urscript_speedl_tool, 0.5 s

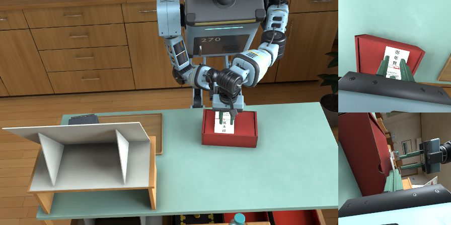R 158 1097 1061, 7 2 -100, 1 -100 -1, 0. L 159 1065 973, 0 100 0, -99 0 12, 30. Base. Camera 1184, -4 72 70, 100 6 0

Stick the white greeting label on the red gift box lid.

speedl(in_tool([0.000, -0.006, 0.000, 0.00, 0.00, 0.00]), a=5) # right
rq_move(255) # right
speedl(in_tool([0.001, 0.008, 0.066, 0.00, 0.00, 0.00]), a=5) # left
rq_move(186) # left
set_base([0.000, 0.000, 0.000])
